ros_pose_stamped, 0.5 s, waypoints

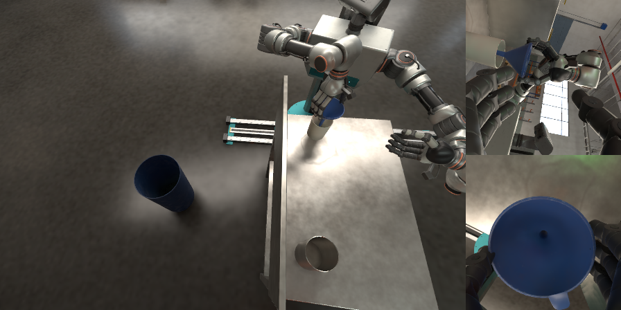R 533 31 674, 9 15 -98, 81 -59 -1, 104, tips 0 -65 145, 23 56 147, 0 57 146, -23 52 147. L 601 280 715, -9 -100 0, 19 -2 98, 64, tips 0 42 145, 23 -40 147, 0 -40 146, -23 -40 147. Base. Camera 1185 -12 1368, -38 -26 -89, -47 88 -6
right_pose: {position: {x: 0.5329, y: 0.0309, z: 0.6740}, orientation: {x: -0.889, y: -0.449, z: -0.076, w: 0.046}}
right_gripper: {position: 0.1042}
right_thumb: {thumb_x: 0.0000, thumb_y: -0.0646, thumb_z: 0.1452}
right_index: {index_x: 0.0230, index_y: 0.0559, index_z: 0.1469}
right_middle: {middle_x: 0.0000, middle_y: 0.0574, middle_z: 0.1464}
right_ring: {ring_x: -0.0230, ring_y: 0.0519, ring_z: 0.1471}
left_pose: {position: {x: 0.6005, y: 0.2800, z: 0.7152}, orientation: {x: 0.708, y: 0.037, z: -0.098, w: 0.699}}
left_gripper: {position: 0.0644}
left_thumb: {thumb_x: 0.0000, thumb_y: 0.0417, thumb_z: 0.1451}
left_index: {index_x: 0.0230, index_y: -0.0396, index_z: 0.1469}
left_middle: {middle_x: 0.0000, middle_y: -0.0404, middle_z: 0.1463}
left_ring: {ring_x: -0.0230, ring_y: -0.0398, ring_z: 0.1467}
base: {forward: 0.0000, left: 0.0000, turn_left: 0.000}

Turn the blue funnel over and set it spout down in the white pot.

right_pose: {position: {x: 0.5328, y: 0.0307, z: 0.6260}, orientation: {x: -0.889, y: -0.449, z: -0.074, w: 0.049}}
right_gripper: {position: 0.0890}
right_thumb: {thumb_x: 0.0000, thumb_y: -0.0543, thumb_z: 0.1471}
right_index: {index_x: 0.0230, index_y: 0.0514, index_z: 0.1467}
right_middle: {middle_x: 0.0000, middle_y: 0.0496, middle_z: 0.1473}
right_ring: {ring_x: -0.0230, ring_y: 0.0496, ring_z: 0.1472}
left_pose: {position: {x: 0.6007, y: 0.2802, z: 0.7150}, orientation: {x: 0.707, y: 0.036, z: -0.097, w: 0.700}}
left_gripper: {position: 0.0650}
left_thumb: {thumb_x: 0.0000, thumb_y: 0.0418, thumb_z: 0.1453}
left_index: {index_x: 0.0230, index_y: -0.0395, index_z: 0.1468}
left_middle: {middle_x: 0.0000, middle_y: -0.0406, middle_z: 0.1461}
left_ring: {ring_x: -0.0230, ring_y: -0.0401, ring_z: 0.1468}
base: {forward: 0.0002, left: -0.0005, turn_left: 0.000}
